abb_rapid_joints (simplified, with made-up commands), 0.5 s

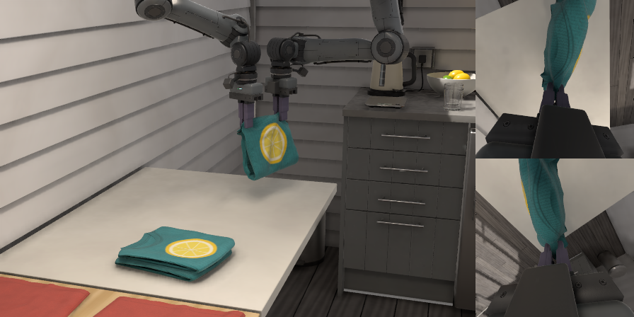R joints -21 1 -18 112 -66 -96 -6, 228 -78 238, 0 0 -100, 100 -1 0, 12. L joints 59 21 -112 112 -68 -39 88, 231 75 238, 0 0 -100, -100 2 0, 8. Torso joints 742. Base. Camera -1086 1432 647, 68 -68 -26, -71 -70 -1
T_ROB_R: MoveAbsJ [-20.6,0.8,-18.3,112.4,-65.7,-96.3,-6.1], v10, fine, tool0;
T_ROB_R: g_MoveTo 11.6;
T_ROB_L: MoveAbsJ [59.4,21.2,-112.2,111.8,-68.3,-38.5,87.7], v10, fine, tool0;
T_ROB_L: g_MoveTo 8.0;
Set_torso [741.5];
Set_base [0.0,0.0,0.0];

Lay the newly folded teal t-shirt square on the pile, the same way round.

T_ROB_R: MoveAbsJ [-20.6,0.7,-18.1,112.4,-65.9,-96.4,-6.6], v200, fine, tool0;
T_ROB_R: g_MoveTo 6.4;
T_ROB_L: MoveAbsJ [59.4,21.1,-112.1,111.7,-68.4,-38.5,88.0], v200, fine, tool0;
T_ROB_L: g_MoveTo 4.5;
Set_base [-69.9,21.1,4.5];
